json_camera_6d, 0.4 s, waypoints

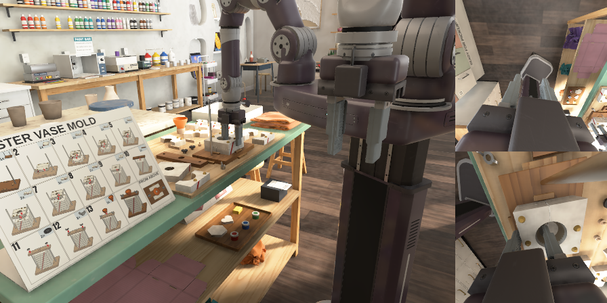R 17 -40 1238, 2 94 34, -85 -16 50, 47. L 174 -5 446, 3 94 35, -75 -20 63, 42. Base. Camera 1307, -3 -94 -34
{"right": {"position": [0.017, -0.040, 1.238], "rotation": [-0.527, 0.303, -0.794, -0.849, -0.163, 0.502], "gripper": 0.047}, "left": {"position": [0.174, -0.005, 0.446], "rotation": [-0.657, 0.281, -0.699, -0.753, -0.203, 0.626], "gripper": 0.042}, "base": [0.000, 0.000, 0.000]}

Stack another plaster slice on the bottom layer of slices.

{"right": {"position": [0.017, -0.051, 1.234], "rotation": [-0.527, 0.303, -0.794, -0.849, -0.161, 0.503], "gripper": 0.046}, "left": {"position": [0.174, -0.005, 0.446], "rotation": [-0.657, 0.282, -0.699, -0.753, -0.202, 0.626], "gripper": 0.042}, "base": [0.000, 0.000, 0.000]}
